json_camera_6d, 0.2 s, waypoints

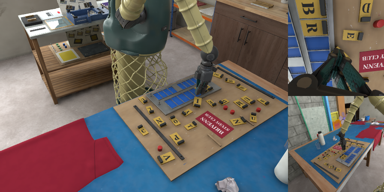R 314 -25 1232, -5 81 59, 24 58 -78, 0. Base. Camera 845, 0 -77 -64
{"arm": {"position": [0.314, -0.025, 1.232], "rotation": [0.969, -0.103, 0.225, 0.242, 0.582, -0.776], "gripper": 0.000}, "base": [0.000, 0.000, 0.000]}

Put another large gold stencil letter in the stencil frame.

{"arm": {"position": [0.314, -0.024, 1.232], "rotation": [0.969, -0.103, 0.225, 0.242, 0.583, -0.776], "gripper": 0.025}, "base": [0.000, 0.000, 0.000]}
